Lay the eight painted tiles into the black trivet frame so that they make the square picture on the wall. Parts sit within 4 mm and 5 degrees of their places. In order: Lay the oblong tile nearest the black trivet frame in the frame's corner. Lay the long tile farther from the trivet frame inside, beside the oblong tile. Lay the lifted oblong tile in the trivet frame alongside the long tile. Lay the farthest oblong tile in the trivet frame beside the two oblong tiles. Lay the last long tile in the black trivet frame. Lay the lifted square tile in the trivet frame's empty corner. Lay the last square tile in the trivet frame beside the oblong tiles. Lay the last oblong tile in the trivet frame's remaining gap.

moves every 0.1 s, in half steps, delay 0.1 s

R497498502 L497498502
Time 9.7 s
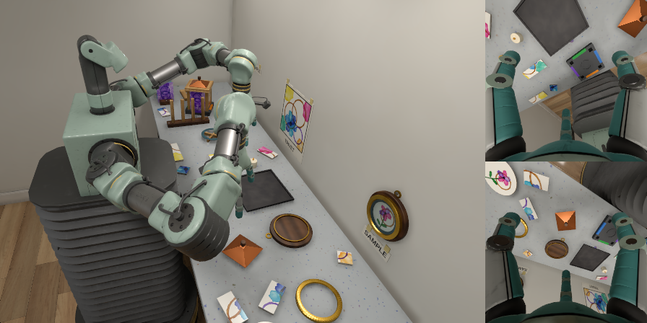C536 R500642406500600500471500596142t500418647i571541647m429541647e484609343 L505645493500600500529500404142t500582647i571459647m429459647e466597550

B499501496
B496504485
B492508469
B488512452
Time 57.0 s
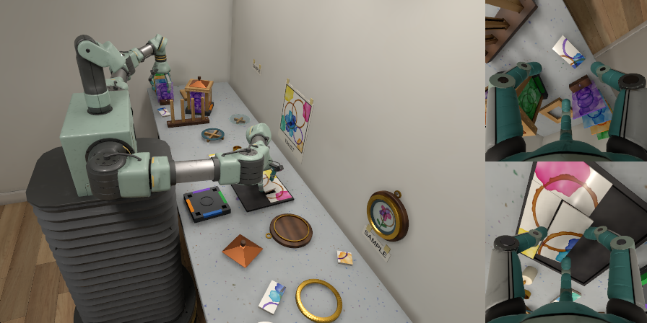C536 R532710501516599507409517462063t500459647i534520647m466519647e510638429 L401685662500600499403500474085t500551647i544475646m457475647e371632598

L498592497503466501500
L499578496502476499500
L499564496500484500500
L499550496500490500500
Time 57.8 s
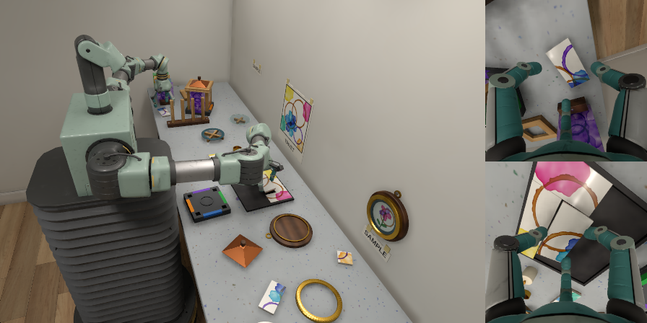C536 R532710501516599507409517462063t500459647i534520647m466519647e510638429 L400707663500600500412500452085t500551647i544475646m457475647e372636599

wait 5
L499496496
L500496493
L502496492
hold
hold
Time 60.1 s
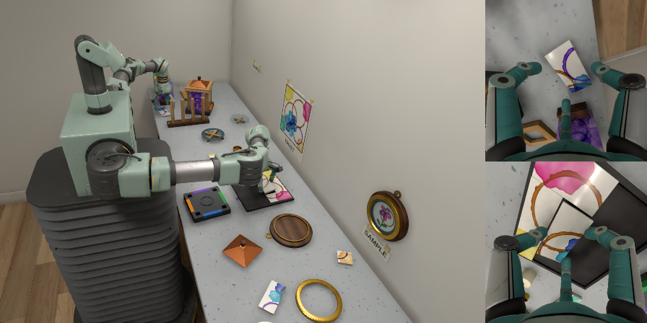C536 R532713502517598507409518462063t500459647i534520647m466519647e510639430 L401712662500600499413500451085t500551647i544475646m457475647e373637599

R501508490 L498532497
L498518497
L499506496
hold
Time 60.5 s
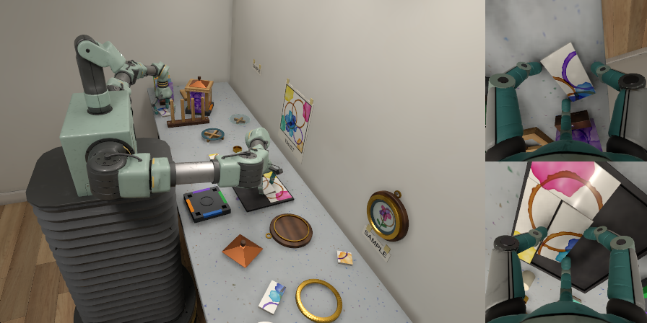C536 R533715501517598508410519461063t500459647i533520647m466519647e510641429 L400718663501600500413501450084t500551647i544475646m457475647e375639599

Rt500506499i498496499m501496499 Lt500496499i496502500m503502500
Rt500502500i499499500m500499500 Lt500488500i489506500m510506500
Rt500499500i501500500m499500500 Lt500488500
Rt500498500i502501500m498501500 Lt500488500i490506500m510506500
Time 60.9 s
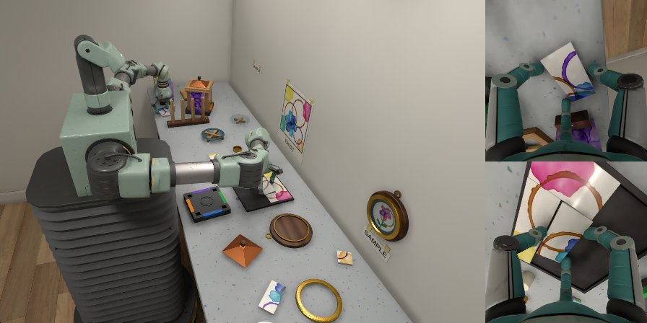C536 R533715501517598507410518461063t500458647i533520646m466519647e510641429 L400718663501600500413501450073t500544647i538478646m461477647e375639599

Rt500497500i504502500m497502500 Li490506500m510506500
Rm497502500 Lt500497499i498502499m502502499
Ri504502500 Lt500494498i495504498m504504498
Rm497502501 Li496504498
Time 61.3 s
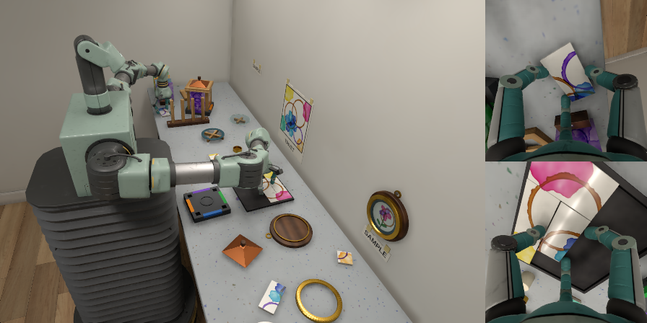C536 R533715501517598507409518462068t500455647i535521646m464520646e510641429 L400718663500600500413500450062t500541647i533480646m467480646e375639599

Ri503502501 Lt500492499i495505499m504504499
R500498500i503502501m497503501 Li496505500m503504500
R503498501
R504498502m497503500
R506498501m497502500 Li497506499m503505499
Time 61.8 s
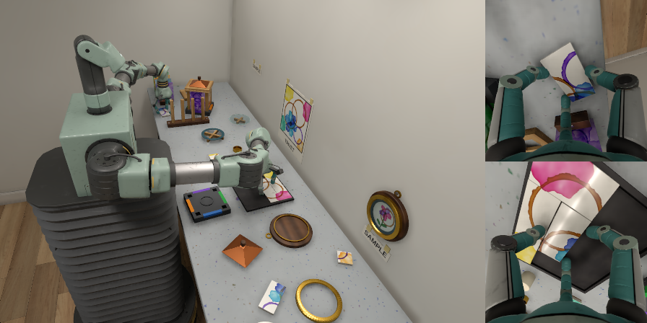C536 R533715501517598507409518462071t500455647i537523647m463522647e510641429 L400718663500600500413500450061t500541647i531480646m468480646e375640599

R504498502i502500500
Rm498500500
R494498499i501499500
R491498497m500499500
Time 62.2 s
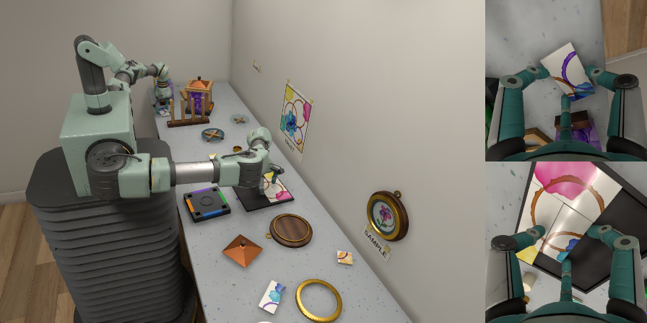C536 R534715502517598507409518462074t500455647i539523647m461523647e509641430 L400718663500600500413500450061t500541647i531481646m468481646e375640599

R489498495m500499500 Li498506499m502505499
Ri499500500m501499500
hold
Ri498500500
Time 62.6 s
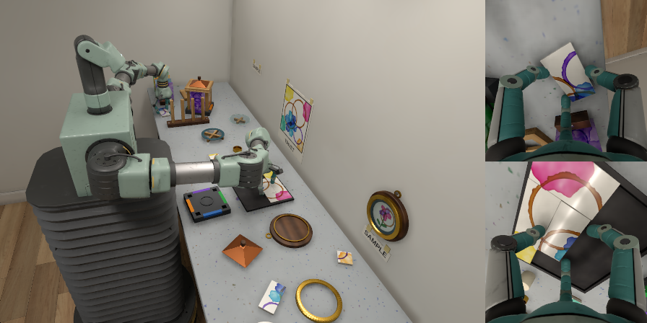C536 R533715501517598507410518462073t500455647i539522647m461522647e510641429 L400718663500600500413500450061t500541647i532481646m468481646e375640599

Rm501500500
Ri498500500m502500500
hold
R499494498 L499498496
R499480498i499500500 L499482496
R499460496500498500500t500501500m499500500 L499460496500502500500
R504432481499492498500i501500500m499500500 L499424496500504500500
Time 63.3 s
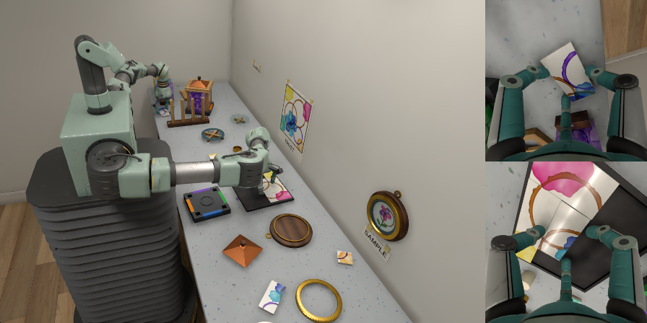C536 R533713501517598507409518462071t500455647i537522647m463522647e510640429 L401717662500600500413500450061t500541647i532481646m468481646e375639599

R508416458497484499500 L499392496500510500500
R517426424494468499500 L497370495502528499500
R526450394491456501500 L498362494502548499500
R531476374488446501500 L498366494500568500500
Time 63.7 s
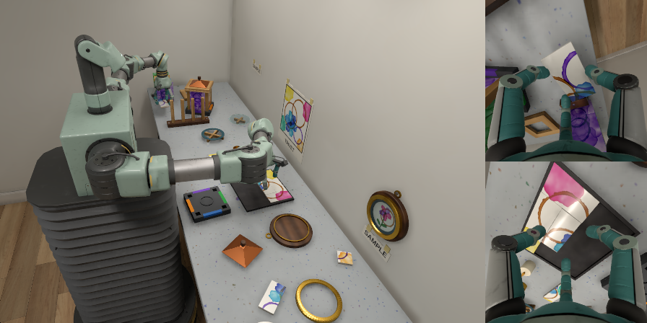C536 R535702494517598507415518451072t500456647i538522647m462522647e511632423 L401700663500600500409500458061t500541647i532481646m468481646e371634598

R534488367488442501500 L501376494500578500500
R534494367489440502500 L507390488500584500500
R534496367489440502500 L512404478500586500500
R534494367491440504500 L523420463502588499500
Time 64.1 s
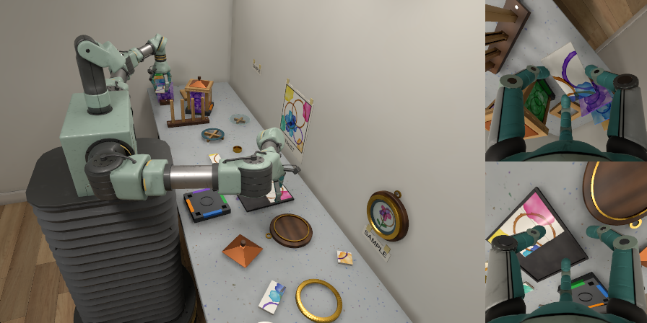C536 R540700472514599506435514425072t500456647i538522647m462522647e513627404 L401680662501600500400501501061t500541647i532481646m468481646e370631598

R533496365489442505500 L532436450502588499500i499505499m501505499
R535494364491442504500 L544458432503588498500
R535496364491440504500 L552476420503586498500
R535494364492440503500 L561490407503586498500e466496492
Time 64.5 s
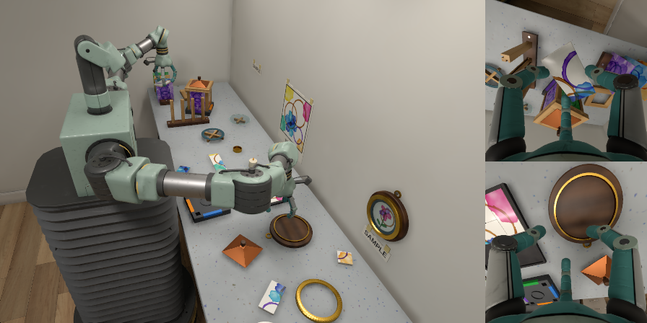C536 R546699450510599504464508407072t500456647i538522647m462522647e511624387 L407670654502600501413501550061t500541647i532481646m468481646e368630598

R533494365492440503500 L566494404502586499500e477502494
R533494365492440503500 L568496400502586499500e489506498
R534494367493440504500 L569496401503586498500
R536496366493440504500 L569498401503586498500
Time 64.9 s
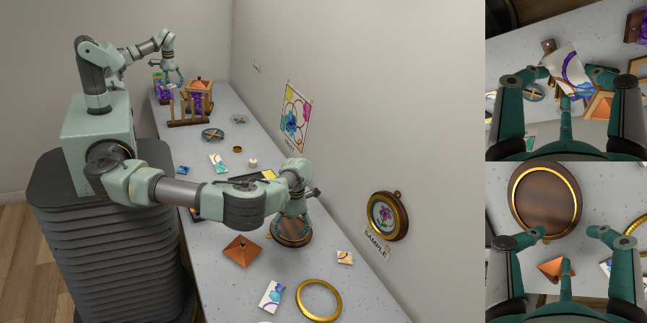C536 R552699427507600503498503400072t500456647i538522647m462522647e506623372 L418669638503600502449500586061t500541647i532481646m468481646e362629596

R536496366493440504500 L567498402503586498500
R534494367493440504500 L567498402504586499500
R533494370493440504500 L567498402504586499500
R529496377496444505500 L569498401504586499500
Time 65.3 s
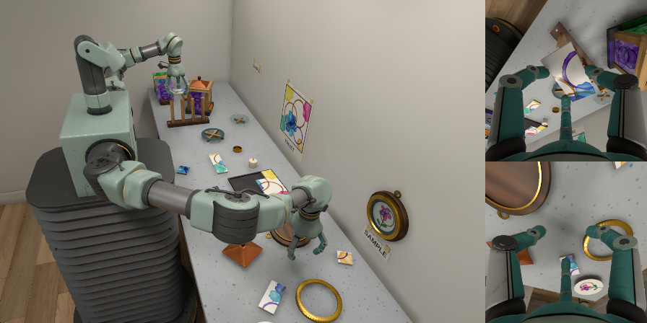C536 R558698405503600501532500405072t500456647i538522647m462522647e502622363 L430669622504600503496497600061t500541647i532481646m468481646e363629596

R527496386496448505500 L567496402504584499500
R525496400498454504500 L569496401506584498500
R522496411498458501500 L567496402506584498500
R520496425500466500500 L567496402506586498500
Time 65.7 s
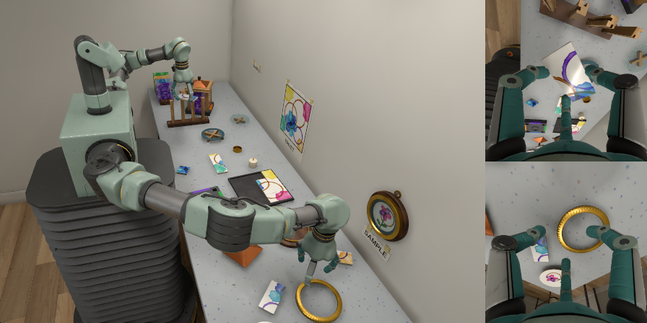C536 R562698386500600500558500419072t500456647i538522647m462522647e500622358 L442669605506600504545494589061t500541647i532481646m468481646e369630598

R513496436500472500500 L567498402504586499500
R510496450500478500500 L567496402507586500500
R506496462500482500500 L568498404507586500500
R504498478e503506505 L568496404507586500500e596502503
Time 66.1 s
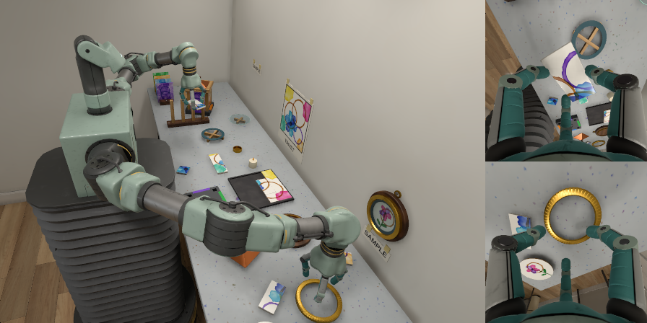C536 R565698376500600500571500429072t500456647i538522647m462522647e499623357 L453669589508600504582491556061t500541647i532481646m468481646e381633600

Re504504507 L568498404507584500500
L567496402509584499500
L566498404510584501500
R497496499 L566500404510586501500
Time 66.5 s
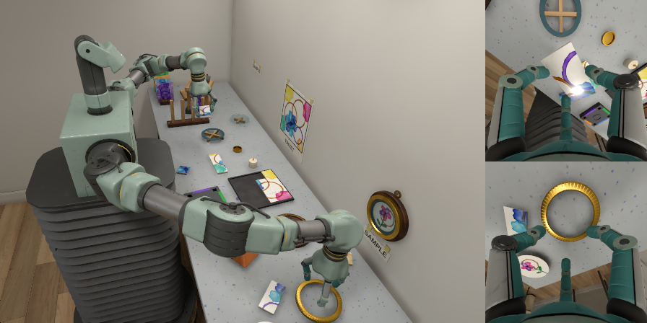C536 R566698374500600500573500432072t500456647i538522647m462522647e499623357 L465669573510599504599490510061t500541647i532481646m468481646e397633600

L567504405510586501500
L567510405510586501500
L565516406510584501500
L563522407510584501500
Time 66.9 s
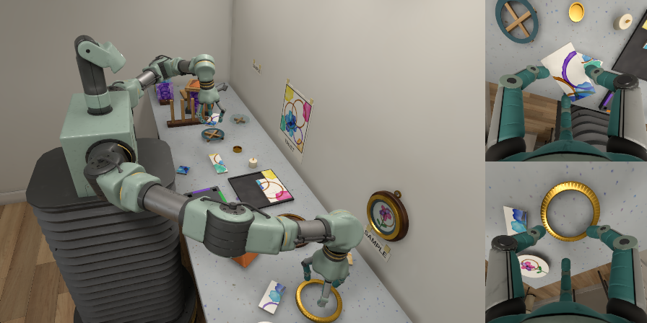C536 R566698374500600500573500432072t500456647i538522647m462522647e498623356 L476671557511599505591492460061t500541647i532481646m468481646e415632597

L564528409510584501500
L563534410511584502500
L563536410513584501500
L563538410513586501500
